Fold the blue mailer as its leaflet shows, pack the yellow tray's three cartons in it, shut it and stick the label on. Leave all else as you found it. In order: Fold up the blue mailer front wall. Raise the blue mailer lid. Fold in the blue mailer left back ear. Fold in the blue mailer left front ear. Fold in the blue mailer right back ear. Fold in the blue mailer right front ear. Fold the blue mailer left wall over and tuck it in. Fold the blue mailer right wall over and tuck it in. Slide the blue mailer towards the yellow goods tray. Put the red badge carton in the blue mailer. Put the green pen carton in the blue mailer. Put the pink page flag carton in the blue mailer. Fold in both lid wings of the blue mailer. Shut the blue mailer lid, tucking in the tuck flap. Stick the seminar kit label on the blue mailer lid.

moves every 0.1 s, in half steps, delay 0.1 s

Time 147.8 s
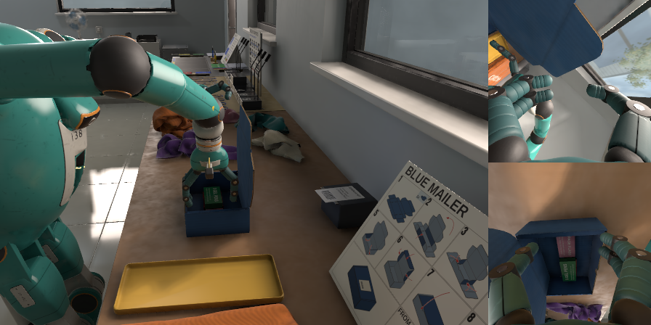C522 R480616478498599516401500487096t500441646i512553647m488553647e453525406 L492571522577508437547427549046t500532630i512469631m488469631e403555614

R501506496t500503499i500499500m500499500 L564516447
R500514500t500502499 L535534474505500497500
R498520502 L509542496509500494500
R498520502t500501500i500501500m500501500 L501526504
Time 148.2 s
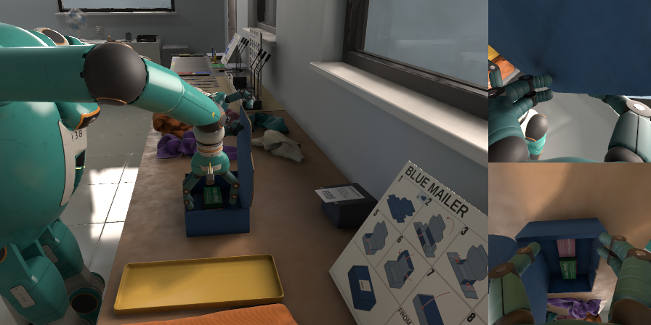C522 R481618477497598520401500487089t500445645i512552647m488552647e453528405 L503576513577509437547425546046t500532630i512469631m488469631e411561605

R500518500
R500518498
R500518498e503504503
R498518498500500500500
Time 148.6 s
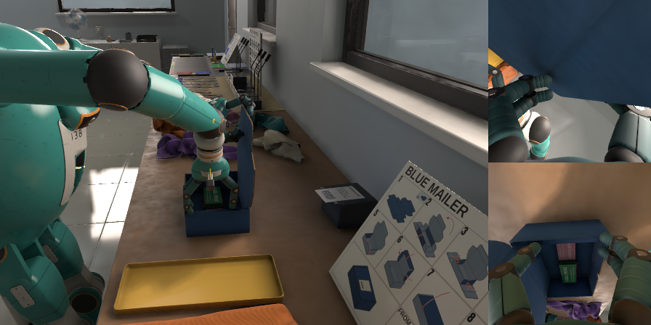C522 R481621477497598520401500487090t500446645i512553646m488552647e453529406 L503578513577509437546424545046t500532630i512469631m488469631e410561605

hold
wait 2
Ri500499502
hold
Rt500500501 L504496499
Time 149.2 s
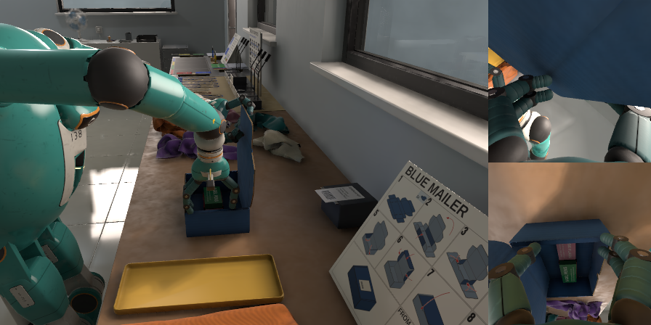C522 R481621477497598520401500487090t500446645i512553646m488552647e453529406 L503578513577509437546424545046t500532630i512469631m488469631e411561605

hold
hold
hold
L493506504523502481500
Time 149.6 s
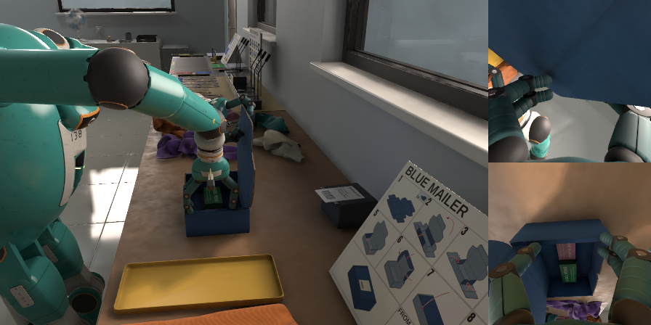C522 R481621477497598520401500487090t500446646i512553646m488552647e453529406 L503578513577509437546424545046t500532630i512469631m488469631e411561605

Ri500499502 L485514507543504462500
R497518497t500499500 L484516510547506459500
L486516511545504464500
L486518511550504459500t500498499
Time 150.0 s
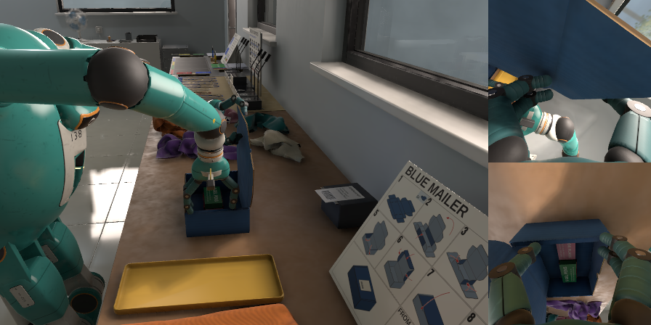C522 R481621477497598520401499487090t500446646i512553647m488552647e453529406 L499581515577509437523404515049t500535631i512468631m488469631e410559608

L482522512557506453500t500496498i500501500
L478524513561506450500t500495498
Ri500500501 L478526513557506451500t500494498
L477532509542504465500t500493498
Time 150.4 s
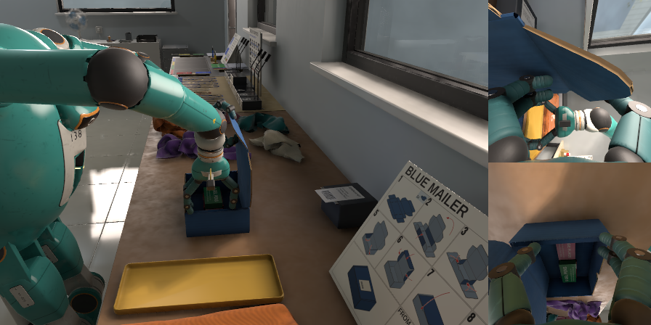C522 R480621477496598520401499487090t500446646i512553647m488552647e453529406 L495584516577508437492403477049t500536631i512470630m488469631e409555609

L478538505524502480500t500492497i500498501
L491538504514502489500
L505540503t500492498i500496502
Ri500501500 L515540503495500505500t500492498
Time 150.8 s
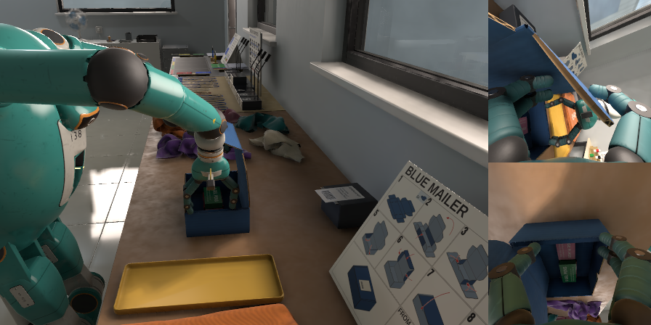C522 R480621477496598520401499487090t500445646i512552647m488552647e453529406 L491589517577508437477411461048t500535629i512470630m488469631e408556610

L515536503488498513500t500491498i500499500
L505514503499500504500
L495490503510500492500t500491497i500501499
L490478502507500494500
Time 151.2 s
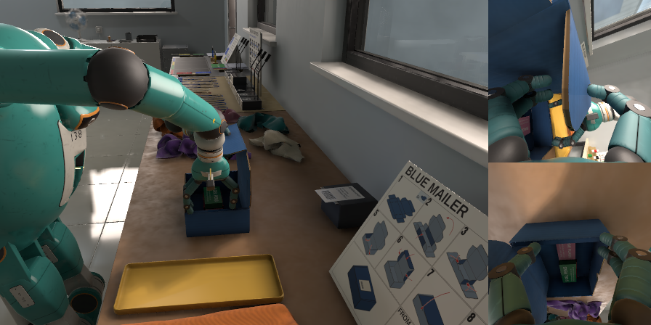C522 R481621477497598520401500487090t500446646i512553646m488552647e453529406 L492592517577508437478410462045t500531629i512468631m488469631e407559609

L494474501498500502500
L508464500491500508500
L520456500488500511500t500498499
Ri500500501 L516458501491500508500t500500501
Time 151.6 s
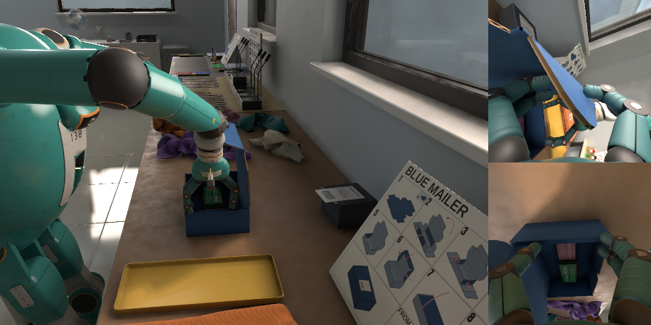C522 R481621477497598520401500487090t500446646i512553646m488552647e453529406 L492586517577508437481408465040t500526627i512469630m488469631e408555610

L506466501t500503502
L502480500t500505502
Lt500505501
hold
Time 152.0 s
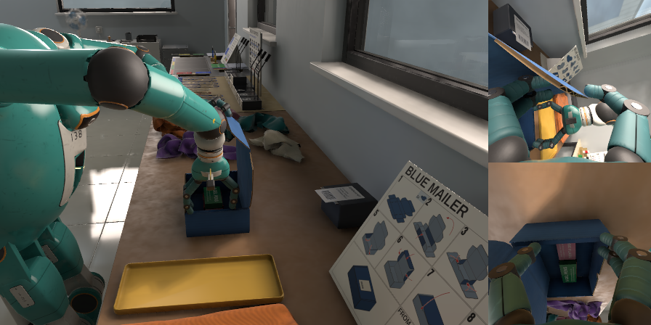C522 R481621477497598520401500487090t500446646i512553646m488552647e453529406 L494579517577509437484407467045t500530629i512468630m488469631e409550611

hold
hold
Ri500500502
L502504500i500501500
hold
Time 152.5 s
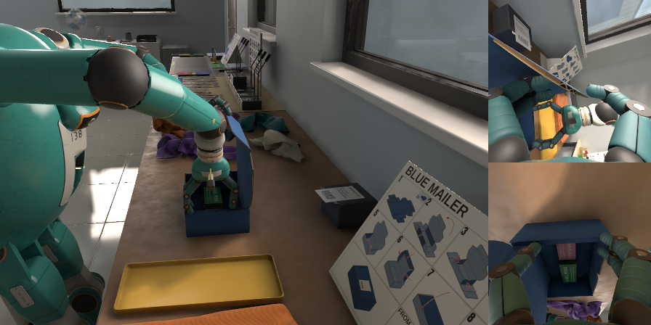C522 R481621477497598520401500487090t500446646i512553647m488552647e453529406 L494579517577509437483407467046t500532629i512468630m488469631e409550611

Rt500499499 L502504500
hold
hold
R498488490497486488500t500504500i500497500m500496500 L464492524
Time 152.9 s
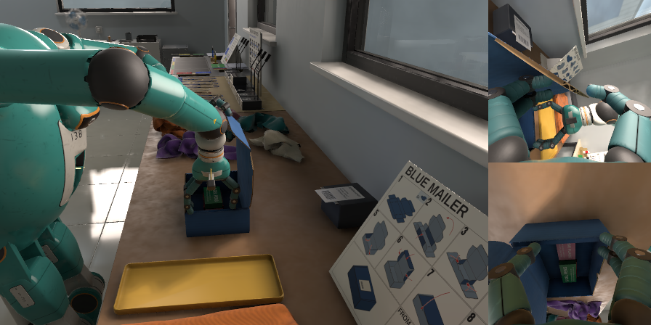C522 R481621477496598520401499487090t500446645i512553647m488552647e453529406 L494580517577509437483407467046t500532629i512469630m488469631e409550611

R498462482493468479500t500512496i500489498m500488495 L431484550e439470550
R501452477491454469500t500512496i500491498m500488494 L423484559e427470550
R502472469489444466500t500509496i500489492m500487488 L434494557502500500500
R504486462489438466500t500507494i500486485m500489488 L451504558516504501500
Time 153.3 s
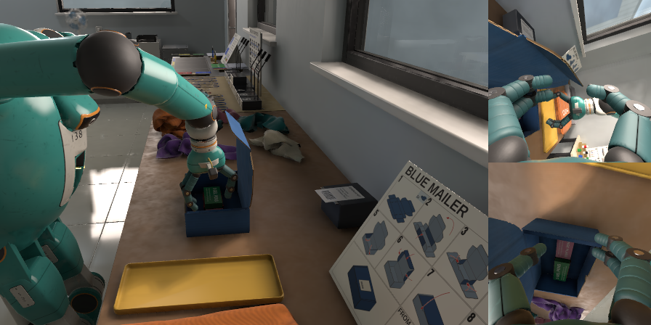C522 R481614473508598515409514461068t500457642i512544645m488540642e451522403 L480577527577509437483407467046t500532629i512469630m488469631e398545619

R507488458489438466500t500506492m500495493e480474465 L464510561535508501500
R505490458488438464500t500504494i500497493m500497495e478476466 L471518564547510502500
R505492464487440466500i500499497m500499498 L473530563552512503500
R504492472487440466500 L478536558554512505500
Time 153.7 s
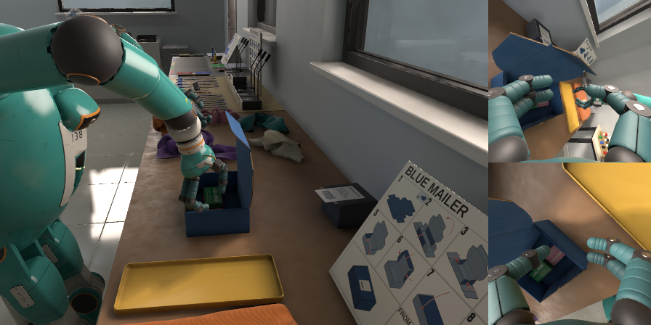C522 R483611463530594515449530419051t500464634i512532632m488531631e446516393 L471581543573530438481423440046t500532629i512469630m488469631e384529626

R504490483489442466500t500502497 L484542548554510505500e504426489
R509488494489446470500t500504498m500499500 L496540529550510504500e530432477
R511488506490450471500t500504499i500497499m500497499 L503542512548510504500e554436466
R519486514489448470500t500502498i500500501m500499500 L520548506550510504500e581436448
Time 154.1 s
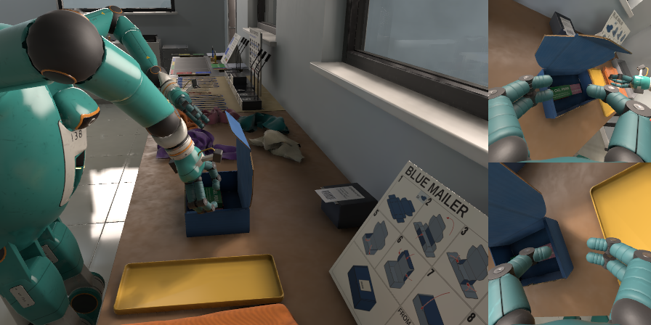C522 R485607462545586524495529404046t500467631i512531630m488530631e442515388 L469590550567554449478449417046t500532629i512469630m488469631e389514622

R529482520489444468500i500501500m500501500e500480508 L546560504552510503500e612438421
R538482525489440468500i500501500e505464525 L568558504552512503500e621444398
R549488526489440466500e509468533 L580544503549518502500
R564496523492440471500e515476542 L585528504537526500500
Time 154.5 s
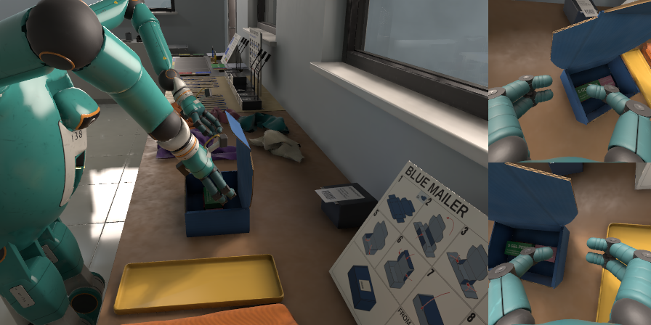C522 R494603467552576538544515411046t500468630i512531630m488531630e443509392 L483602551562571466468483407046t500532629i512469630m488469631e412502602

R584502521497440486500e522482555 L585514504516538499500
R585506523498448498500 L573510499504538501500
R546502543498478502500 L544504476500514502500
R508502556500512500500 L518500449498484500500
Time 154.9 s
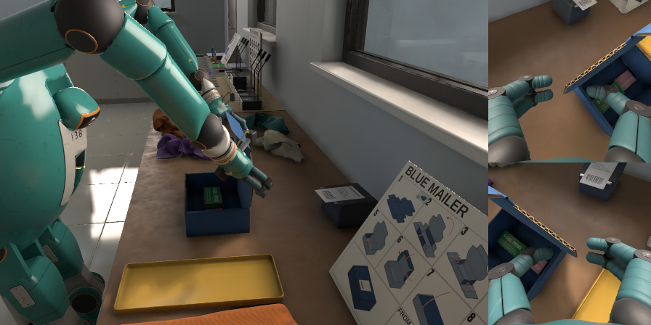C522 R509604473541574553572510431046t500468630i512531630m488531630e447507402 L497604551553574459449490415046t500532629i512469630m488469631e418508599

R488500537503552497500 L498498453497448497500
R483498516503580495500 L491498475499420496500e541442387
R483498506501578496500 L488500492501420496500e533464405
R483500506501566496500m500499500 L485502497501434496500e523494444
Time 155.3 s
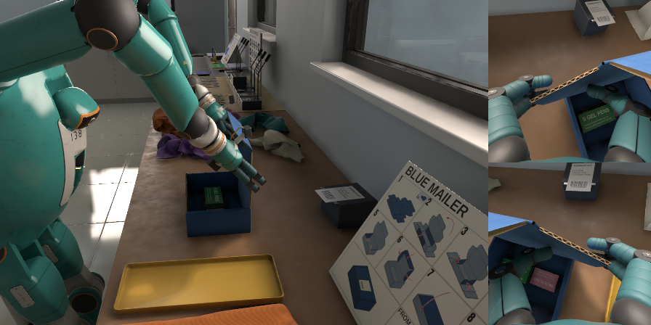C522 R507603479560573533538510408047t500468629i512531630m488533631e450507411 L498603543567572483488489401046t500532629i512469630m488468631e426500582

R483498506507560494500e515510550 L483500496494442493500e516522486
R483496508515556493500m500497499 L484498491488442490500t500500501m500502499e513542514
R486492513519544494500 L487494486482454492500e508540519
R490490519522530497500t500499501m500497499 L493490479478472492500
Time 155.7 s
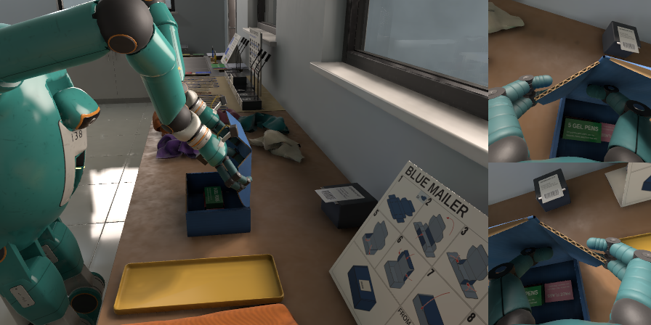C522 R504603480572569509497517401046t500469629i512531630m488533631e453509421 L495602543572568510530483406046t500532629i512469630m488468631e430503577

R491490526527518500500m500496499 L498488474474484493500m500502499
R492490530531510504500 L502490469470492494500
R495490532529502504500 L505490468471498496500m500505498
R495492534524498505500m500494498 L505490466475502499500m500506498
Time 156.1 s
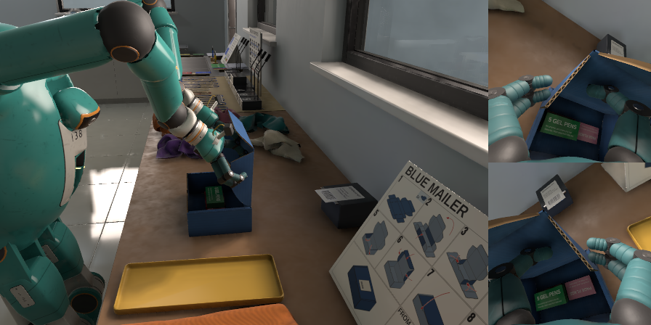C522 R502600486573567516485538409047t500468630i512531630m488533631e454513419 L495600536574567503538461416047t500532630i512469630m488466631e429508582

R497494523513498503500 L503494477485502499500m500506498
Rm500494498 Lm500506498
L500500498m500506498
Lm500506499
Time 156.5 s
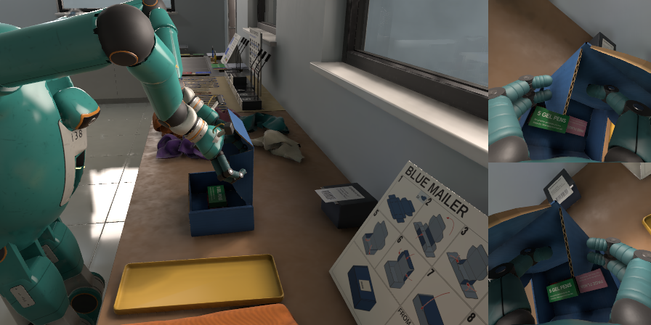C522 R501599488572567520485543411047t500468630i512531630m488532631e454513418 L495599534575566499538456419046t500532630i512469630m488468630e429509583

Rm500495498
hold
hold
Rm500495499
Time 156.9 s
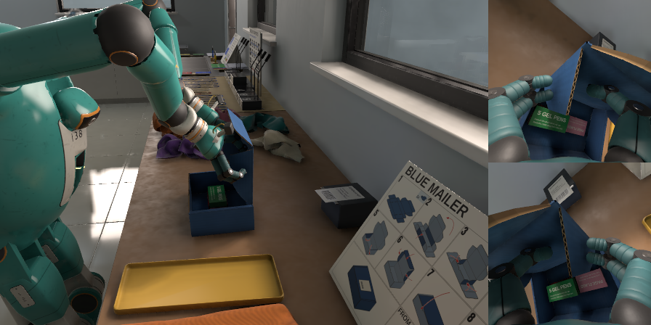C522 R501599488572567520485543411046t500468630i512531630m488531630e454513418 L495599533575566498538456419046t500532630i512469630m488469630e429509583

hold
R511502496498494498500 L501500514504498501500
R530502485491484496500 L504500536510492500500
R527500472487476495500 L495500546516500499500
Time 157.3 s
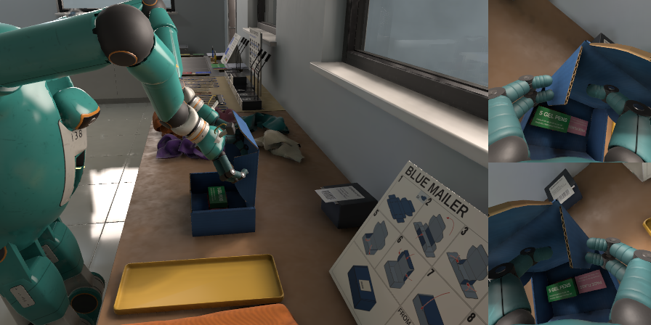C522 R503599488572566522489542410045t500468630i512531630m488529630e454513418 L495599536575567501539458418045t500532630i512469630m488471630e429509583

R506498462484470493500m500499500 L481500543520518498500m500501500
R472492457489466496500 L456492532510532500500
R444484457501462506500m500501500 L431486521497540503500m500498501
R446488456515466523500m500503501 L433488520479536515500m500497501e420490595
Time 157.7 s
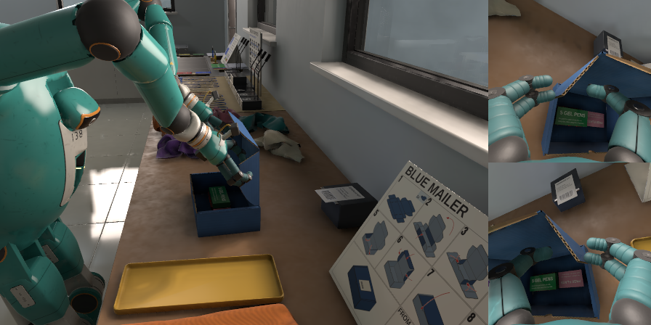C522 R500597479565567536516535408045t500468630i512531630m488528630e448508403 L486597544574566491521464409044t500532630i512469630m488472630e420504595

R471500459527478541500 L459498527461522529500
R492502465532484553500 L480502531451516537500m500498500
R505496476532488553500 L495498524451514537500
R513488483531490551500m500501500 L502492520453512537500
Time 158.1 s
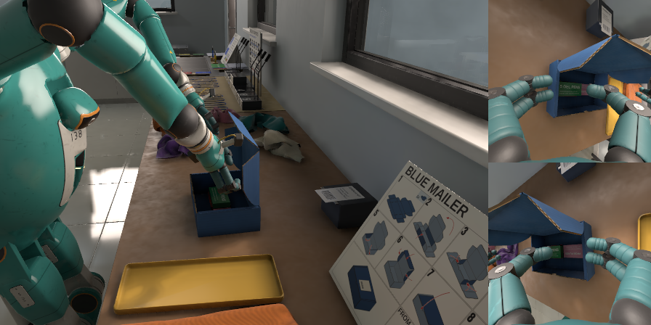C522 R495597472534573559512559420046t500468630i512531630m488530631e442501396 L479597548554573458520440422046t500532630i512469630m488469631e407502607

R516480488532488553500e518492545 L510482518451512537500e511492485
R518472490533486556500e523530524 L514472516447514540500e516520497
R522470495533486560500e531564512 L519470512448516542500e525548503
R527470502533486560500e538594514 L526468509448516542500e535574501
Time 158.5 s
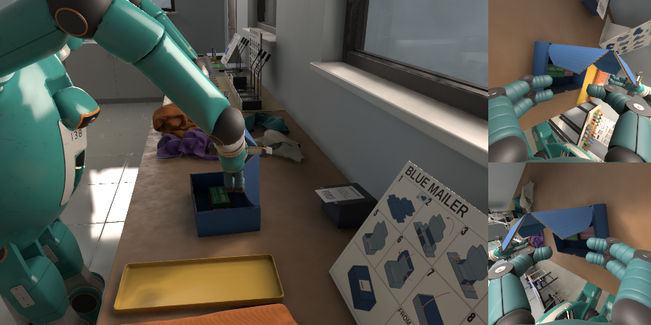C522 R498592470503565576493576435046t500468630i512531630m488531631e445502402 L481592551532565431532424443046t500532630i512469630m488469631e409502605

R537470512527488548500e536598527 L537470502456512534500e539578492
R544474525519490533500e532594542 L549474492468508523500e544572476
R539484530516494525500e527592551 L548484488475506518500
R523492520511498514500 L529490492486504509500
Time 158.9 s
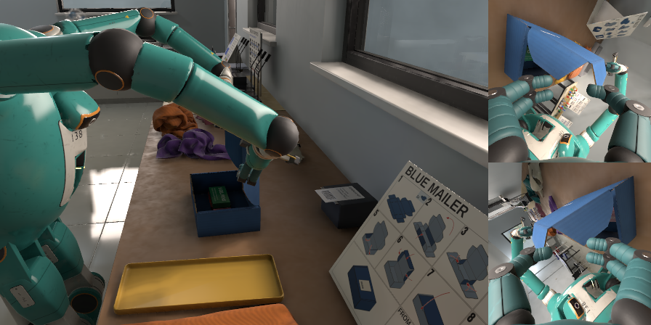C522 R507585475475546585470580448046t500468630i512531630m488531631e455527412 L491586551511545411547419465046t500532630i512469630m488469631e421522601

hold
hold
R498500500500500500500
hold
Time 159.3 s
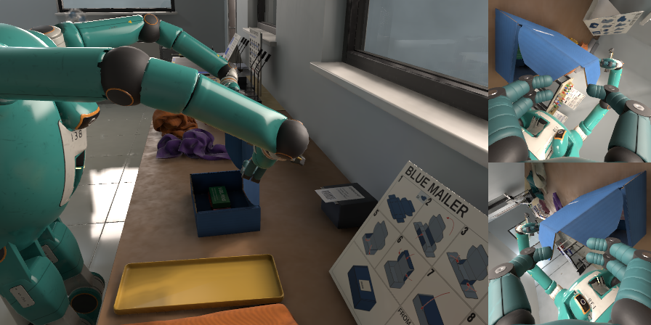C522 R507585476475544586469581450046t500468630i512531630m488531631e455529413 L491585550510544411548419466046t500532630i512469630m488469631e422523600

hold
R497494515503500493500 L506492480501500494500
R492488528503502487500e493480479 L510486461503500487500
R491490533e495484485 L508490459
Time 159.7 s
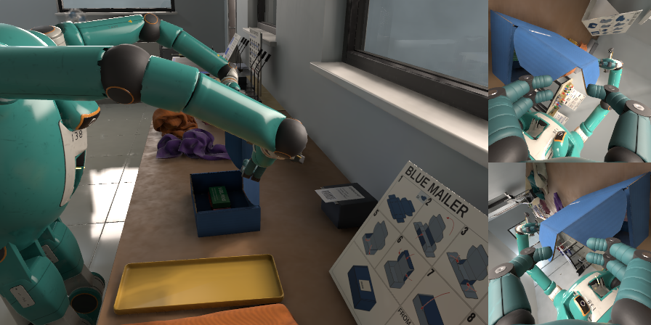C522 R507584478476544587472582450046t500468630i512531630m488531631e455528413 L493584547511544411545418466046t500532630i512469630m488469631e422522599

R492498528499500496500 L503498467
R491506526 L502504473
R490502522 L499502478500500498500
R490506519 L496506480
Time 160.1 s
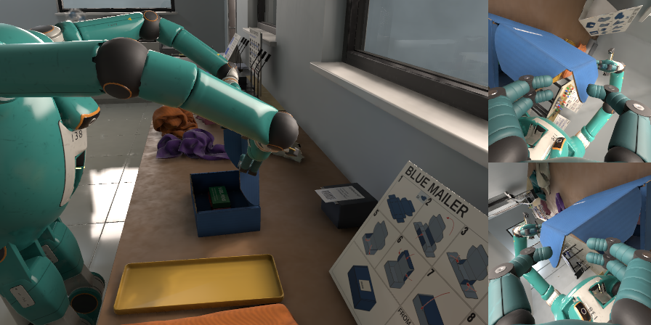C522 R505584484478545587474583450046t500468630i512531630m488531631e454525411 L494584540512544411543417465046t500532630i512470630m488469631e423520598

R489510515 L495510485i500499501
R489514506502500498500i500501501 L494516489499500496500
R490514502503500493500i500501502 L492518493501500494500i500497502
R494510499 L493510495
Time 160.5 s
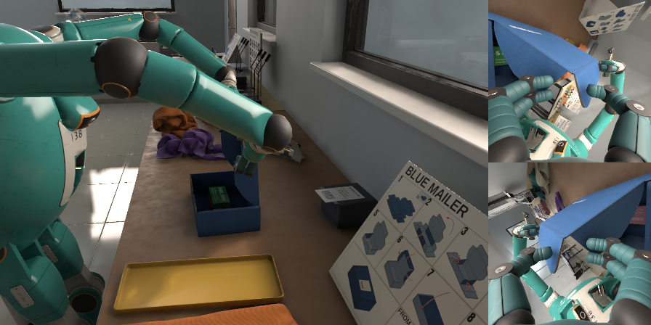C522 R503586486478545587475583451046t500468630i512531630m488530630e454525411 L492586538513544411541416465045t500532630i512470630m488470630e423521598

Ri500501501
Rm500503501 Lm500498501
Ri500500499m500503502 Li500499501
R498504500502500498500m500504502 L498504498500500498500
R483512497503500485500 L485512495501500485500
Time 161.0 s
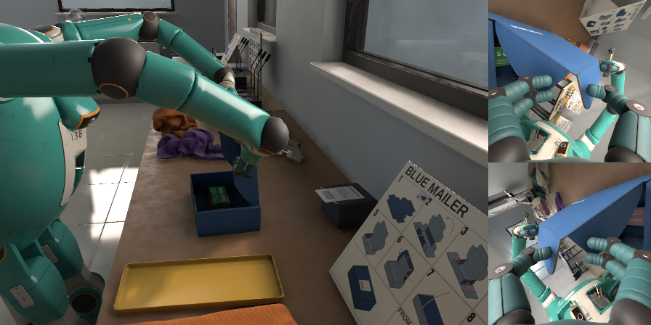C522 R502587486479544587477584451046t500467630i512531631m488529629e454525409 L491587537514544411540416464046t500532630i512468631m488470630e422521599

R468524495505500474500t500500499 L468522493504500472500m500497502
R459526492507500468500t500501499m500503502 L460526494507500466500
R458526493507500464500t500502499e476498444 L458524493507500464500i500501500m500497502e462508541
R455528491506500462500 L457528491506500462500i500501499
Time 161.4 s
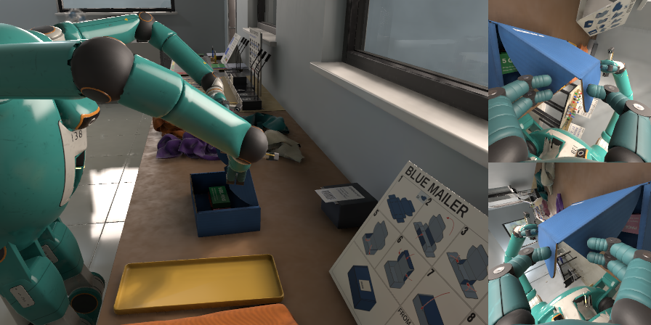C522 R495591485488544589494589455049t500466630i512531630m488533631e450524400 L485591536523544413522411461047t500532630i512468632m488468631e416522605

R455534491508500459500t500503499 L457532491506500462500i500501500m500501500
R457540491507500458500 L457538491508500459500t500497499i500502499m500503499
R457544491509500457500t500503500m500499500 L459542490507500456500
R461546492509498455500t500504500 L461546492507500456500i500502499
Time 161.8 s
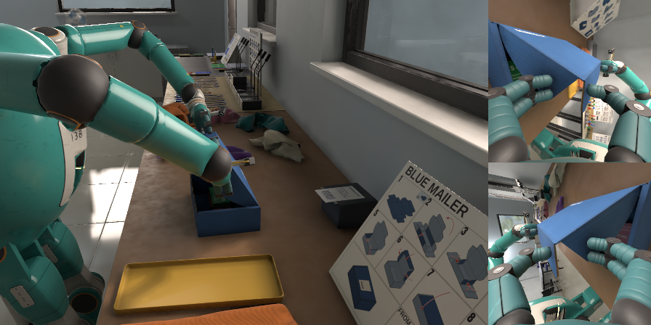C522 R486598483502541591522589460049t500467629i512531630m488533632e444529387 L475599534536540416494411455046t500532630i512469631m488469631e407529615

R463548491507500456500m500498499 L464548493509498457500t500495499i500504499m500505499
R469546490495508458500 L469544498519492463500
R475544487481514461500e452552457 L474540502531484471500t500496500i500502500m500503500
R479536486472520465500m500498499e456542464 L477536505536478478500m500502500
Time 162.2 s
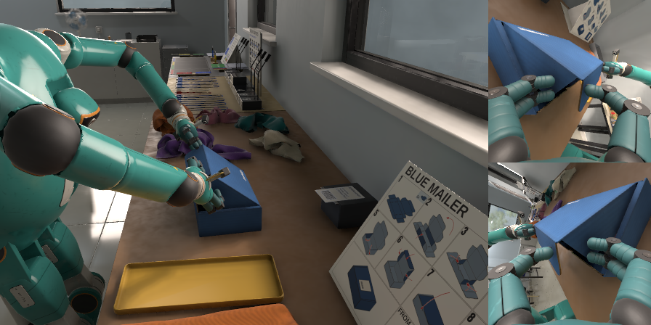C522 R478610480520541589550574455046t500469630i512531630m488532631e432546374 L467610533552540425470426440039t500529629i512473630m488473630e391550622

R483532485471526471500 L479532507537474484500t500504501i500496501m500496501e456552505
R489528488478524474500 L483530506532476485500t500505500e473542498
R492528491485518477500t500499500e478540492 L491526504521482483500e480544494
R493526495492510481500e483538497 L492524502513488485500t500501500e482542492
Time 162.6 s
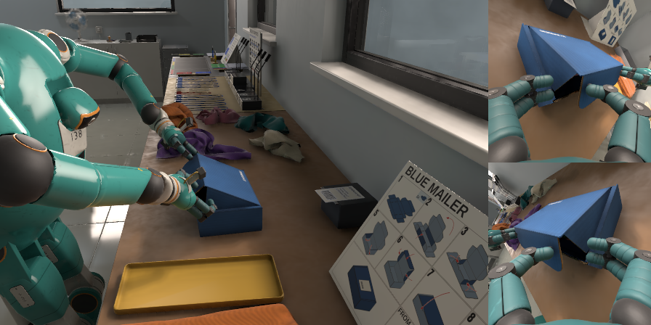C522 R475616477543548576554553435045t500469629i512531630m488531630e426554370 L463616534569548445473446420046t500533630i512470631m488469631e383561622

R496518499499506486500e483534497 L494518501508494488500e484534493
R498510498500502492500 L498510500503496493500t500499500e491520496
L500506500
Lt500498500
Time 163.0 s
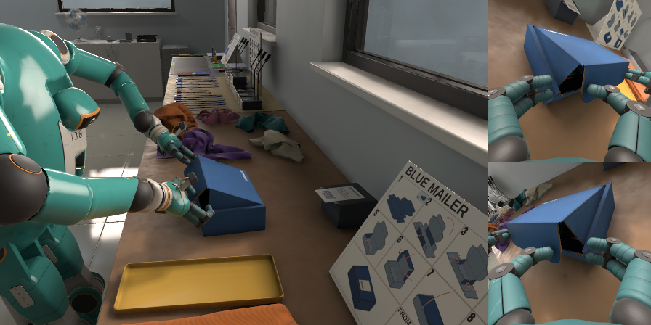C522 R474619477548546575557549434046t500468629i512531630m488531630e424558370 L463618534573545449473450418047t500533630i512469631m488469631e381565621

hold
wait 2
R502486469 L488492531t500498499e483470516
R502470440500500498500 L478482558e469440529
R503452446496490491500 L486470550503500505500
